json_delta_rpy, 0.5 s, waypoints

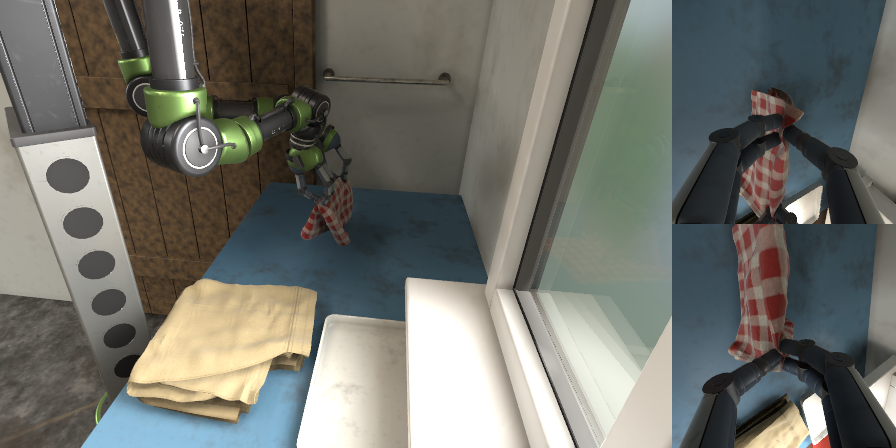R 399 -155 153, 25 -36 -90, 53 -73 44, 0, tips 0 -11 143, 12 4 144, -12 3 145. L 522 -66 153, 25 -36 -90, 52 -74 44, 0, tips 0 6 145, 12 -9 146, -12 -9 146. Base. Camera -146 -917 597, 53 69 -48, 80 -60 2

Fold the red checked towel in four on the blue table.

{"right": {"position": {"x": 32.9, "y": 70.3, "z": 0.1}, "rotation": {"roll": 0.2, "pitch": -0.2, "yaw": 5.3}, "thumb": {"thumb_x": 0.0, "thumb_y": 10.7, "thumb_z": -5.1}, "index": {"index_x": 0.0, "index_y": -7.8, "index_z": -3.7}, "middle": {"middle_x": 0.0, "middle_y": -8.7, "middle_z": -4.3}}, "left": {"position": {"x": 25.1, "y": 80.3, "z": 0.4}, "rotation": {"roll": -0.1, "pitch": 0.1, "yaw": 5.4}, "thumb": {"thumb_x": 0.0, "thumb_y": -15.2, "thumb_z": -7.9}, "index": {"index_x": 0.0, "index_y": 12.0, "index_z": -4.7}, "middle": {"middle_x": 0.0, "middle_y": 12.6, "middle_z": -5.5}}, "base": {"forward": -19.2, "left": -25.5, "turn_left": -4.4}}
